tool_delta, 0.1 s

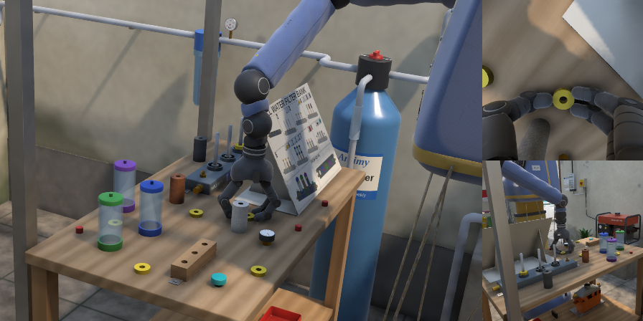R 82 797 1705, -1 100 0, 97 1 24, 28, tips 0 -27 158, 15 23 159, -15 24 159. Base. Camera 798, 3 35 94, 100 -8 0

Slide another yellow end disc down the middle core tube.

R500500502500500500484t500504498i500497500m500497500 B500500500
